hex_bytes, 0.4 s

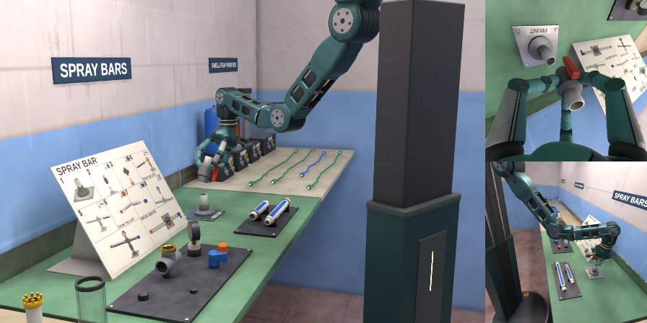R -117 342 1603, -45 78 -43, -56 -63 -54, 38, tips 0 -22 150, 25 14 151, -27 16 152. Base. Camera 504, 0 20 98, 100 1 0

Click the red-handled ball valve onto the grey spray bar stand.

7FF7F382F8A17FC7FDD8F80080C80180080080080180C80A800800800
